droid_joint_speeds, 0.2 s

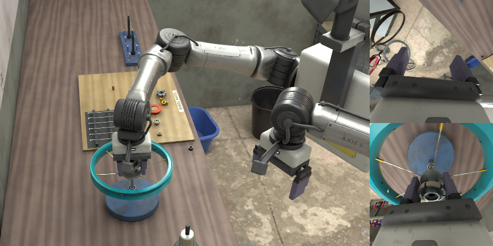R joints 107 32 -107 74 -75 87 -19, 632 -223 982, 0 -2 -100, 86 -52 1, 48. L joints 122 32 -98 94 118 -97 62, 500 136 1140, 0 0 -100, 0 -100 0, 94. Torso joints 222. Base. Camera 1157 561 1830, -54 -60 -60, -77 64 5

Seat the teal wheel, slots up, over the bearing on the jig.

[-0.02, 0.03, 0.01, 0.03, 0.00, -0.04, 0.01, 0.59, 0.00, 0.00, 0.00, 0.00, 0.00, 0.00, 0.00, 0.00, 0.000, 0.000, 0.000, 0.00]
